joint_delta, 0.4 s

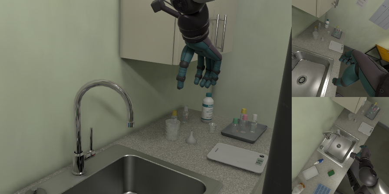R joints -78 25 14 86 -45 60 103, 171 546 1318, -7 18 -98, 98 18 -4, 64, tips 15 9 125, 21 87 126, 4 90 125, -12 88 122, -27 89 109. Torso joints 910. Camera -319 47 1477, 55 78 -28, 82 -57 4

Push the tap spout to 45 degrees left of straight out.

R533611490455443231510498t499499500i500498500m500496500r500498500l500499500
